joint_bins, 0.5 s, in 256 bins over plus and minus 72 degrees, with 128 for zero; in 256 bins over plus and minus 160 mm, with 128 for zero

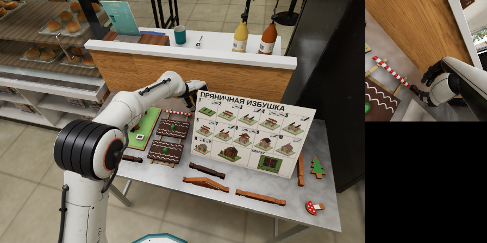R joints 19 38 83 -44 29 13, 751 -305 81, -11 -32 -94, 96 -29 -1, 26, tips 21 43 177, 34 90 178, 9 90 178, -14 57 94, -30 56 85. Torso joints 528. Base. Camera 95 -279 837, 60 5 -80, -3 -100 -9

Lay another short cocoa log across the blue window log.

128 131 128 125 125 132 49 128 128 128 128 128 128 128 128 128 128 128 128 128 128 128 128 128 128 128
